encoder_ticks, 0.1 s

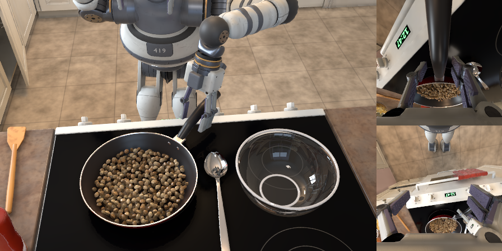R joints 167 7 87 71 -35 -110 73, 281 1 240, 0 0 -100, 0 100 0, 120. L joints 143 34 73 84 -67 -79 14, 512 149 69, 25 -16 -95, 54 84 0, 56. Torso joints 396. Camera 1236 186 781, -70 -5 -71, -8 100 0
3951,2128,3033,2854,1652,796,2873,120,3677,2440,2882,2999,1282,1144,2206,56,396

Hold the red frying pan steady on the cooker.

3950,2128,3033,2854,1652,796,2873,120,3685,2435,2884,2987,1289,1133,2200,57,396
